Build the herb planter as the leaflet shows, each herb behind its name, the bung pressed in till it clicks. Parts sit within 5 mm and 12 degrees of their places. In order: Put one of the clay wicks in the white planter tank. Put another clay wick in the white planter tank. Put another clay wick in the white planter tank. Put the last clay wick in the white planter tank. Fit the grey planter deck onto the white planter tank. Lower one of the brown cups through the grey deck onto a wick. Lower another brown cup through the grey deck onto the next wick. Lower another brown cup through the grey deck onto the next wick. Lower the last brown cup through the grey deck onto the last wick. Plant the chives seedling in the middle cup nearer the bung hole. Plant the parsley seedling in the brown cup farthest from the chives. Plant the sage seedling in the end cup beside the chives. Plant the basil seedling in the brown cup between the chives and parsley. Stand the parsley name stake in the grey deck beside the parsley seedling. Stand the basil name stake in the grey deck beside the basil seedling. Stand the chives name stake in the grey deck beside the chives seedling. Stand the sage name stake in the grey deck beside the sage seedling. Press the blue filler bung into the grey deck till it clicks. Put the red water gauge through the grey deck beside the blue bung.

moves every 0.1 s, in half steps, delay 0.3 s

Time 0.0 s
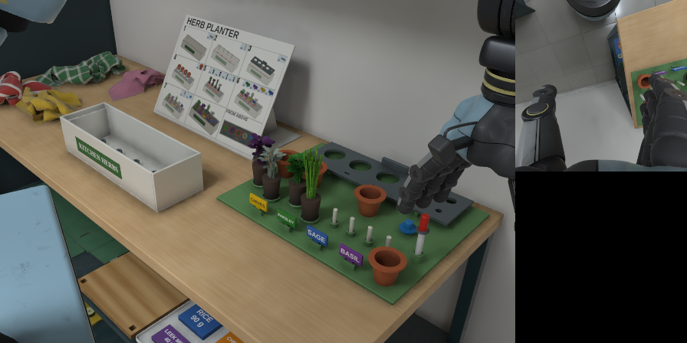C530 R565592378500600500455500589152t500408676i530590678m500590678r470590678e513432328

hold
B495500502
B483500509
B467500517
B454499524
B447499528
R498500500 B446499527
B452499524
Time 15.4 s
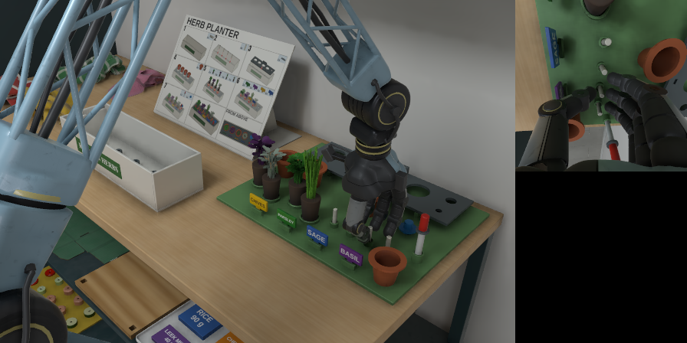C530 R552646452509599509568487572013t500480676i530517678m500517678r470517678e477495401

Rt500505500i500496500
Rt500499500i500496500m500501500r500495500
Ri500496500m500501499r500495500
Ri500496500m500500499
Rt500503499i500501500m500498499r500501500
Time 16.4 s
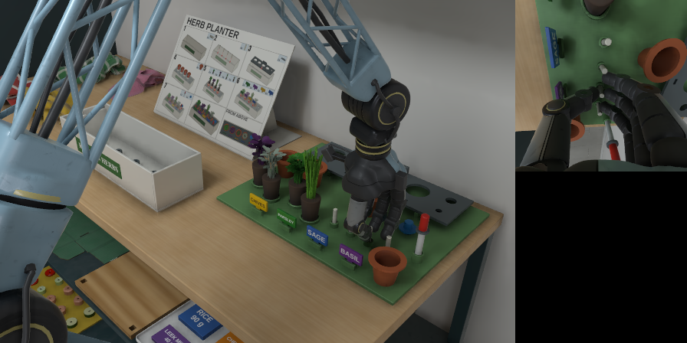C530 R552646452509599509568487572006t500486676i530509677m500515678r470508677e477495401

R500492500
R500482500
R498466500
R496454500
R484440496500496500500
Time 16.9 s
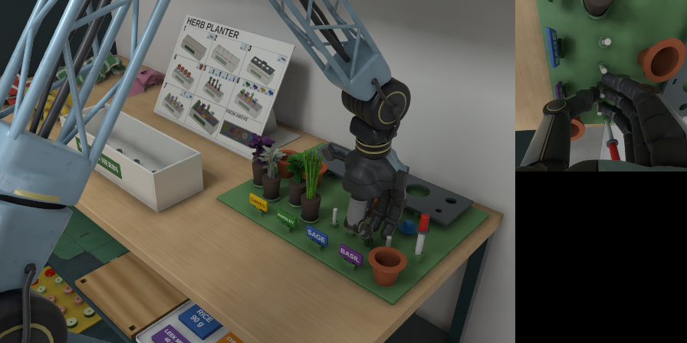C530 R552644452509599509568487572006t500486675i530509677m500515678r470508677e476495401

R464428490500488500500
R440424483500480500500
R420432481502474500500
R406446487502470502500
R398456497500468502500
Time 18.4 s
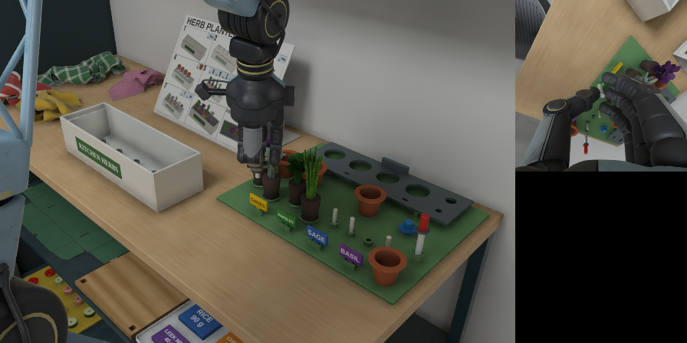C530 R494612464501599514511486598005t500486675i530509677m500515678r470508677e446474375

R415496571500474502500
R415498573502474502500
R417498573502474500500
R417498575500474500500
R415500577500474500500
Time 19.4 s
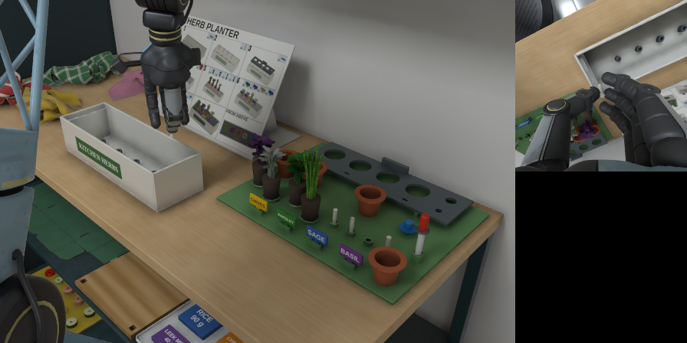C530 R448611505494599512462486592005t500486676i530509677m500515678r470508677e441482396

R421506577502476500500e485538562
R421510577502476500500e483540562
R421514577502476502500e481546564
R421518577502476502500e479552566
R429528571502478500500e481556564
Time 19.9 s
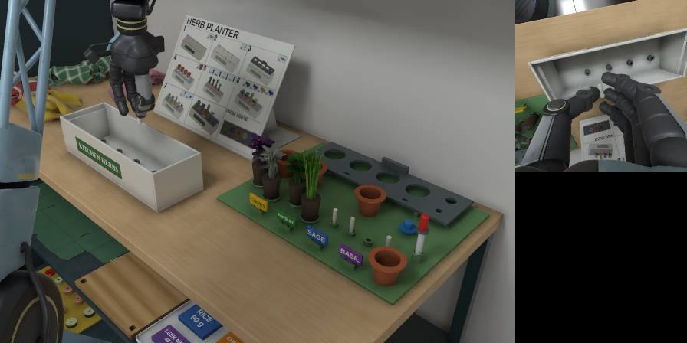C530 R429613523492599511445487582005t500486676i530509677m500515678r470508677e436492413

R439542559502480500500e483554560
R457548543502486500500
R478542524
R492530508502498500500
R498516502
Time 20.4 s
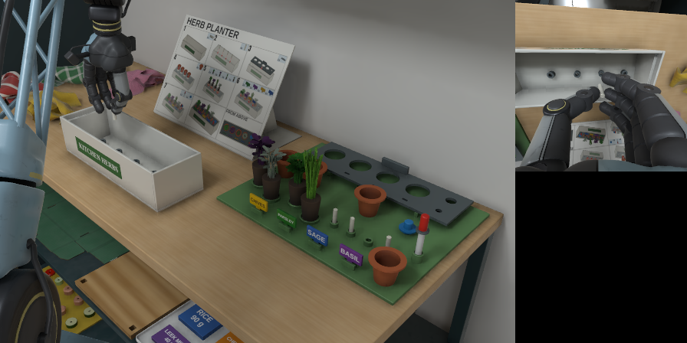C530 R412621540490599509431487571005t500486676i530509677m500515678r470508677e431506429

R500510500
hold
hold
hold
hold
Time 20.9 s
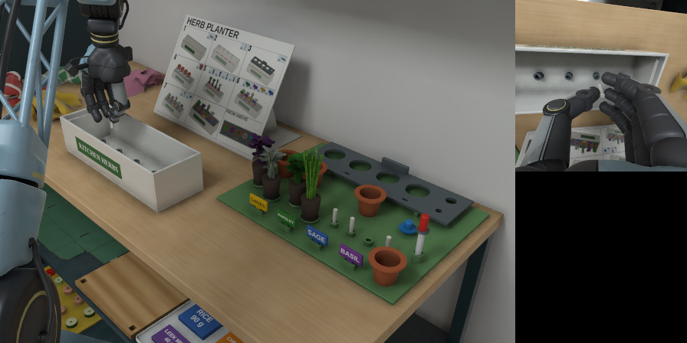C530 R411626541490599509430487570005t500486676i530509677m500515678r470508677e430508431

R500488500
R500478498
R498480496
R498496496
R498526498
R500552498
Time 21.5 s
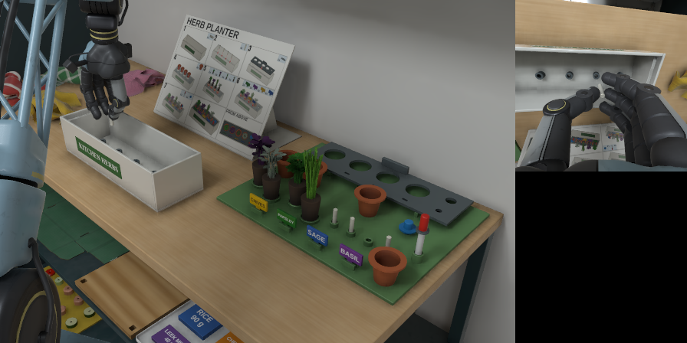C530 R410623541490599509430486570005t500486676i530509677m500515678r470508677e430507430

R504564502
R510560508
R508544506
R504528502
R500514500
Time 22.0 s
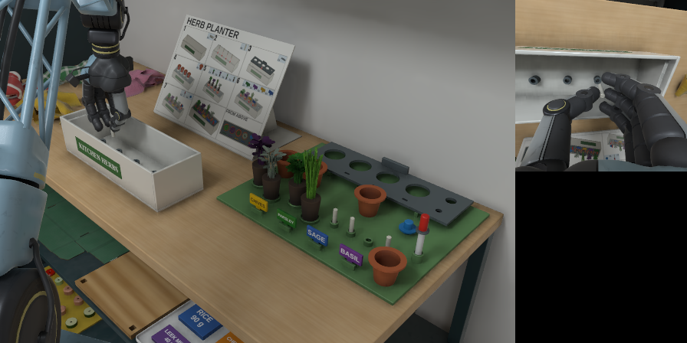C530 R411634541490599509430487570005t500486676i530509677m500515678r470508677e431511434

R502508500
hold
hold
hold
R500510500498500500500
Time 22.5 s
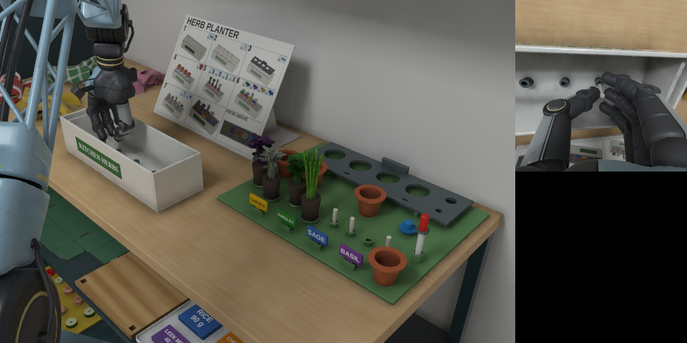C530 R412639542490599509430487570005t500486676i530509677m500515678r470508677e431513436

R500518500496500500500
R500522502
R500516500
R500514500
R500516500
R500516500
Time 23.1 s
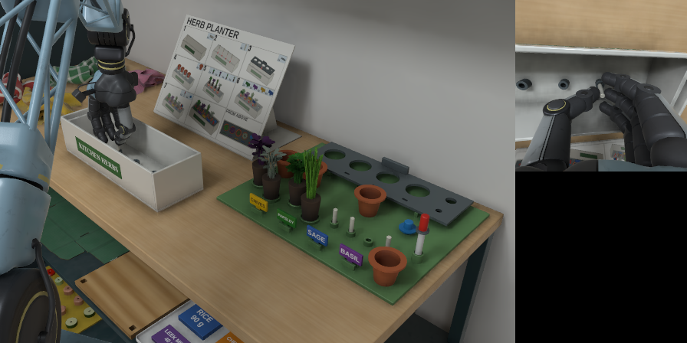C530 R412642542490599507430488570005t500486676i530509677m500515678r470508677e431516438

R500510500t500502500m500496499
Rt500501500m500499500
Rt500499500m500501500
R500500498i500501500r500501500
Ri500502500m500501500r500502500
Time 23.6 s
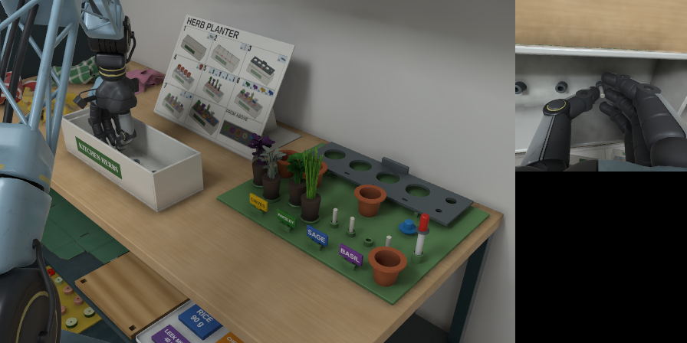C530 R412646542490599508430488570006t500486676i530509677m500515678r470508677e431517439

Rt500499500m500501500
Rt500497500i500504500m500503500r500504500
Rt500496500i500504500m500504500r500504500
Rt500496500i500505501r500506501
Ri500504501m500501500r500506501
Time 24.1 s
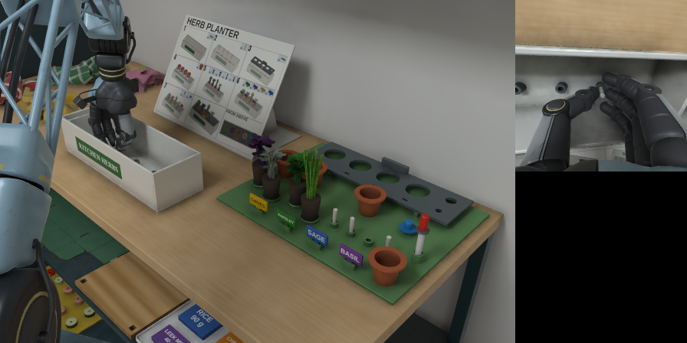C530 R412646542490599508430488570009t500485676i530511677m500517678r470509677e431517438

Rt500498500i500503501m500499500
Ri500502501m500498500
Ri500502500
Rr500501500
Ri500501500
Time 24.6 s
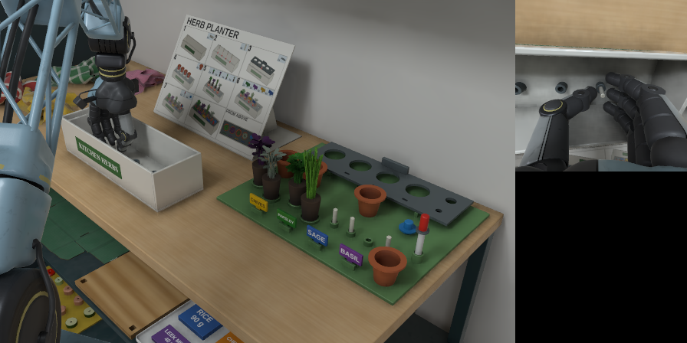C530 R412646542490599508430488570015t500480676i530517678m500519678r470517678e431517439

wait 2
R500484500
R500466500
R500448500
R502438498
R514430486
R528428468
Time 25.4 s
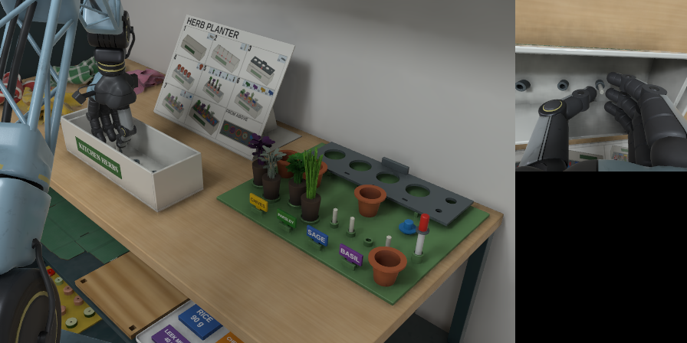C530 R411640542490599508430488570015t500480676i530518678m500518678r470518678e431514436

R549438445
R565452427502502502500
R575468417
R579478413t500498500i500501500m500501500r500502500
R579488415500502500500i500502500m500502500
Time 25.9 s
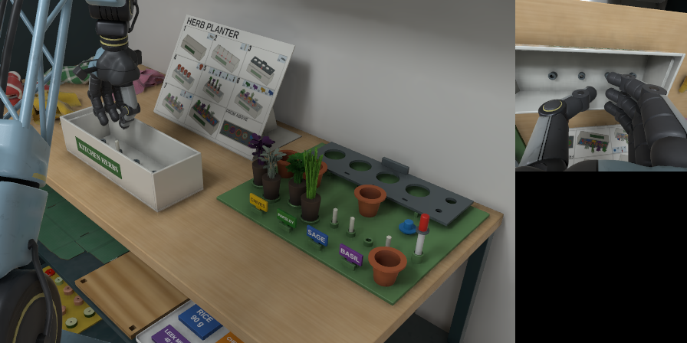C530 R420624531490599509430487571015t500480676i530518678m500518678r470518678e436501424

R581490415
R583490415500502502500
R585492417500502502500
R585494419
R585496419500502500500
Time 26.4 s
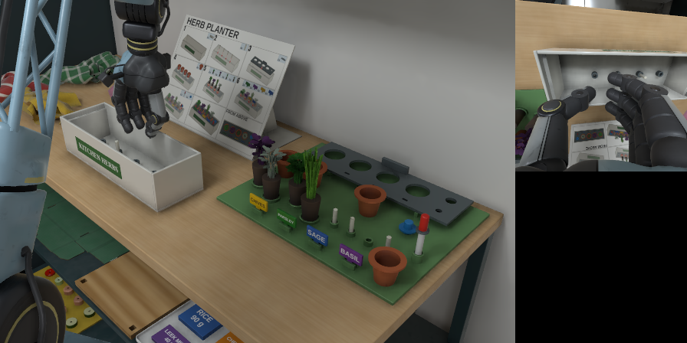C530 R441620509489599511432485571018t500478676i530520678m500520678r470520678e445488405

R585496421
R589498421500502500500
R589498423500504502500
R589500423
R591500425500502500500
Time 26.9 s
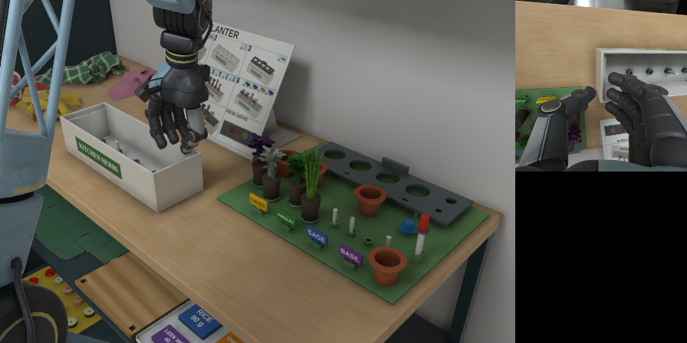C530 R463619488489599512433483572019t500478676i530520678m500520678r470520678e452481390

R593500427500502500500
R593502427500502500500e516492468
R597504431500502500500e518496474
R599504435500504500500
R601504437
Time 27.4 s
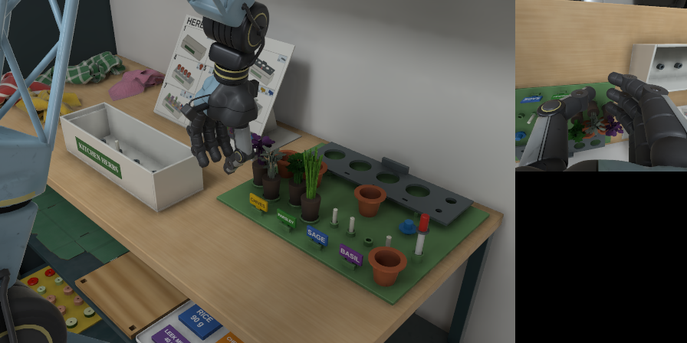C530 R489619467488598514435481573019t500478676i530520678m500520678r470520678e457477378

R603506441500504500500
R605508447502504500500
R607510455
R611512462500502500500
R612516470500504502500
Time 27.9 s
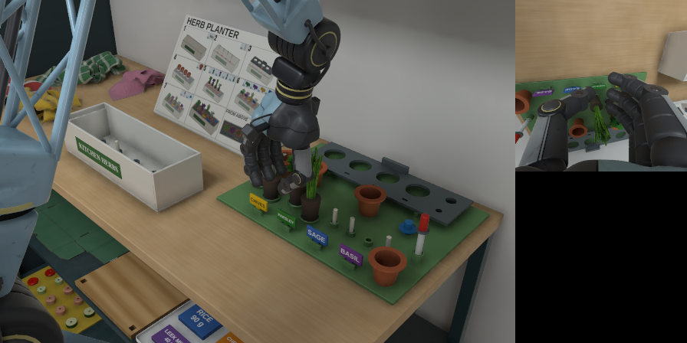C530 R513620453488598516437480575019t500478676i530520678m500520678r470520678e466478374

R614518478
R614524484502504500500
R610530490
R598544493500504498500
R582554497500504498500
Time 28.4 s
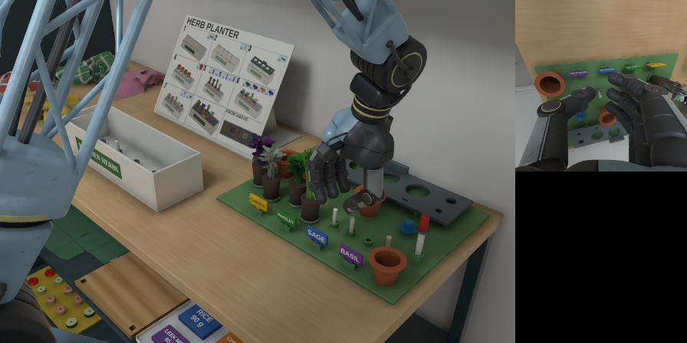C530 R542625445486598516439479576019t500478676i530520678m500520678r470520678e482485376

R550554501
R524542500
R506526500
R500514500
R498506500
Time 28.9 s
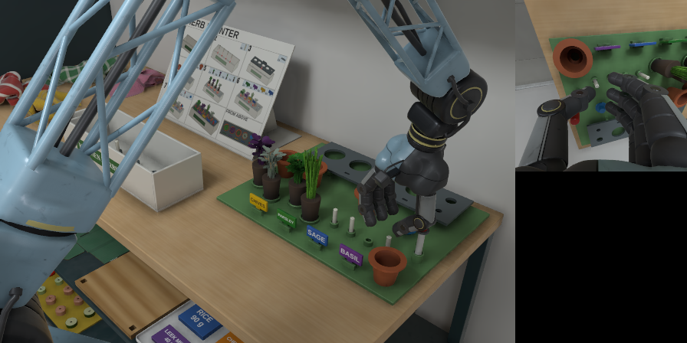C530 R560637444487598517441478578019t500478676i530520678m500520678r470520678e497496380

hold
hold
R500500500
R500502500
R500512502
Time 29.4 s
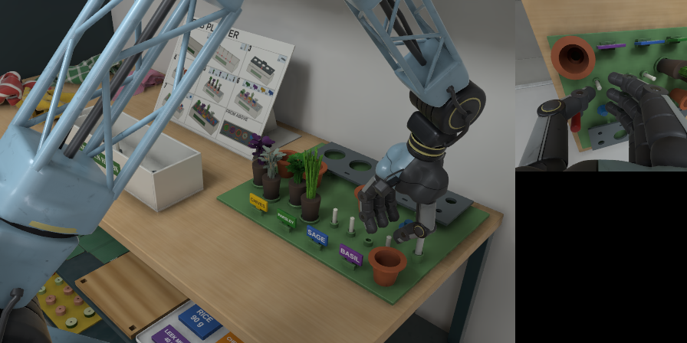C530 R560639444487598517441479578019t500478676i530520678m500520678r470520678e498497380

R500524502t500502500i500498500m500498500r500498500
R500532502t500503499m500498499
R500530500t500501500m500498500
R500520500e506510510
R500512500e504506508
Re502502504
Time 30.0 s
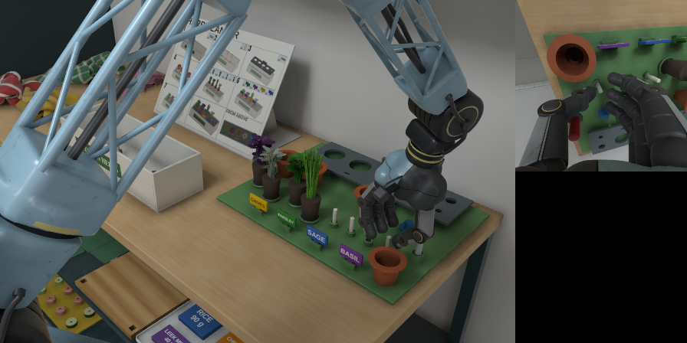C530 R560644445487598517441479578016t500480676i530519678m500518678r470518678e500499382

R500502498
hold
Rt500502500i500498500m500498500r500498500
Rt500505500i500495500m500495500r500495500
Ri500495500m500494500r500495500
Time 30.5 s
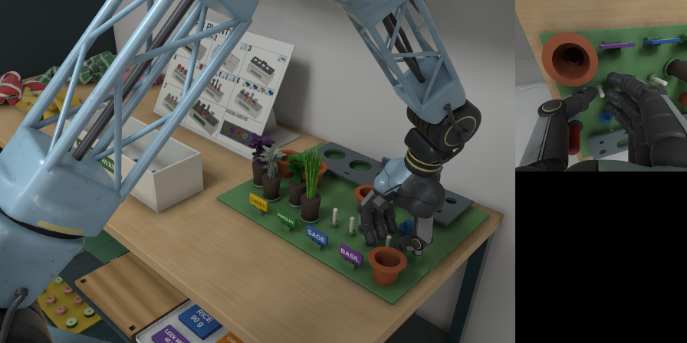C530 R560646445487598517441479578015t500479676i530518678m500518678r470518678e501500383

Rt500505500i500495500m500494500r500495500
Rt500505500i500495500m500494500r500495500
Rt500500499i500495500m500499499r500495500
Rt500499500i500495500r500495500
Rt500504498i500500499m500496498r500500499
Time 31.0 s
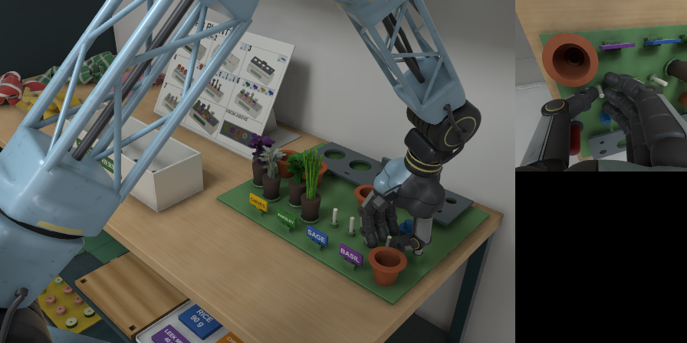C530 R560646445487598517441479578006t500484676i530512678m500513679r470512678e501500383

Rt500506498i500500499m500495499r500500499
hold
hold
R500488500
R500474500m500494498
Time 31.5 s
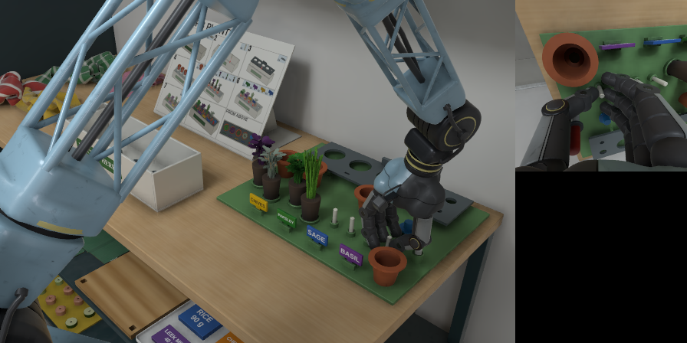C530 R560646445487598517441479578005t500485676i530509677m500513679r470509677e501500383

R496458500t500504499
R490448502
R468436504500500502500
R444430505
R420436509502498500500
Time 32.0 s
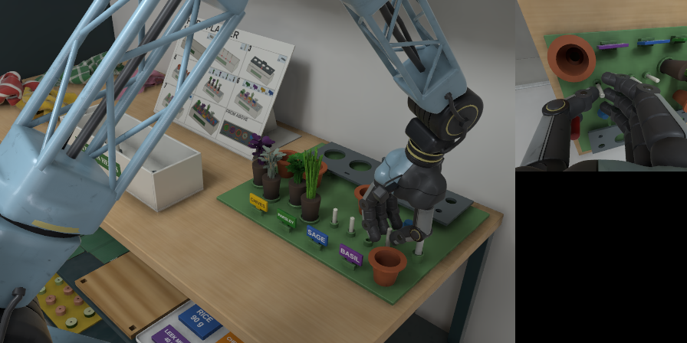C530 R560639445488598517441479578005t500485676i530509677m500513679r470509677e497496381

R402450513
R394464517500496502500
R394470519500496502500
R394474525
R394478531502498502500
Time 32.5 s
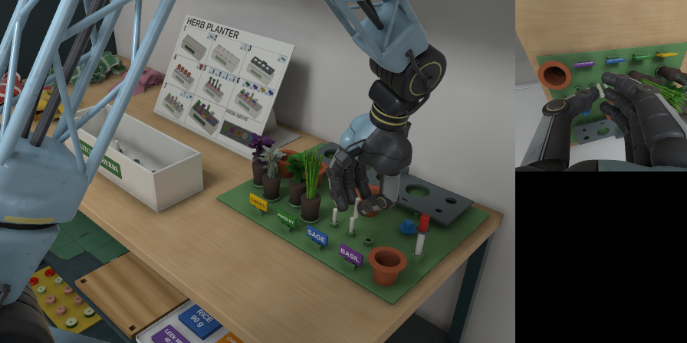C530 R536624448487597518439478576005t500485676i530509677m500513679r470509677e480484375

R393482537
R395484541500496502500
R397484547500496502500
R399488553502496502500
R403490557
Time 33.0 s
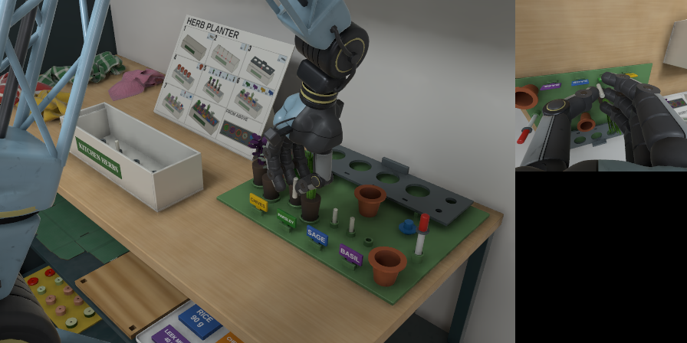C530 R508618457486597519438477575005t500485676i530509677m500513679r470509677e465478373

R405492559500498502500
R405492561500498502500
R407494565502496502500
R409496567
R409498567502498502500
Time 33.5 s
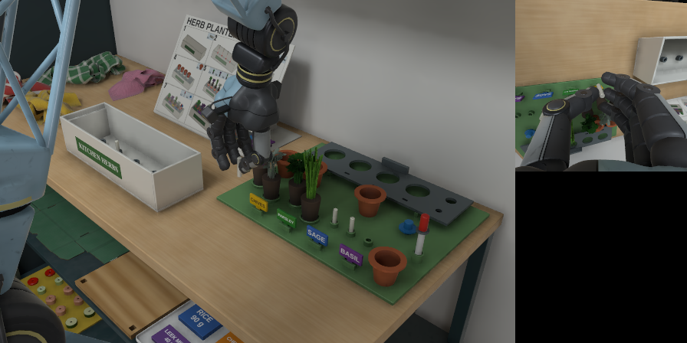C530 R483616472485597519437476573005t500485676i530509677m500513679r470509677e457477376

R409500571502498502500
R411500571502498502500
R413502573502498502500e477516548
R415504573502498502500
R415506573
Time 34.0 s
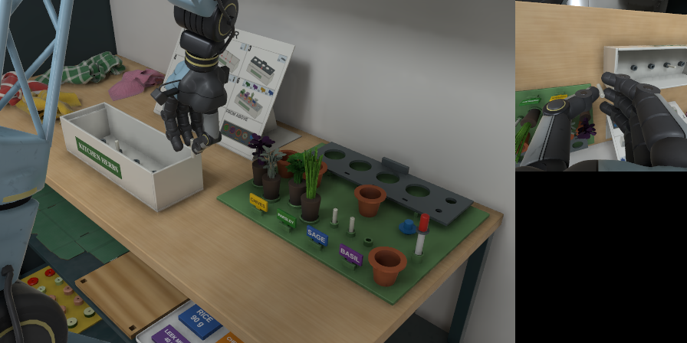C530 R462616489484597519435475572005t500485676i530509677m500513679r470509677e453479386

R417506575502498500500
R417508577
R417510577502496502500
R419512577
R421514577
